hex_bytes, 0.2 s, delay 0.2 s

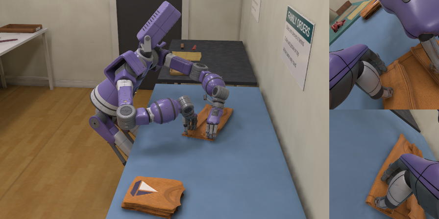R 123 901 1683, 1 100 0, 36 0 93, 41, tips 15 19 124, 21 75 125, 4 74 125, -12 75 121. L 239 901 1637, -1 100 0, 36 0 93, 39, tips 15 -20 124, 21 -74 125, 4 -74 125, -13 -75 122. Base. Camera 1720, 0 42 91, 100 0 0

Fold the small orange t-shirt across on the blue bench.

8008008008008008009A87FF8218007FF7E280080B7F78068017DD8008017FE80780080080096380B7F88078078058068007F3808800817809800800800
